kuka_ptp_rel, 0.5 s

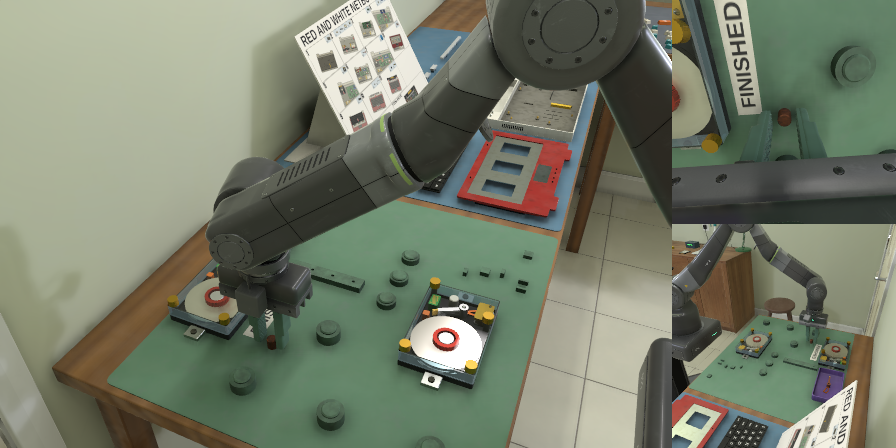R joints -17 53 70 0 57 -74, 645 110 22, 0 0 -100, -100 -2 0, 24. Torso joints 409. Base. Camera 320 574 616, 35 -73 -59, -91 -42 -2

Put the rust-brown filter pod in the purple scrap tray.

PTP_REL {A1 -0.02, A2 0.17, A3 -0.11, A4 -0.02, A5 0.08, A6 -1.27}
GRIP(0.0)
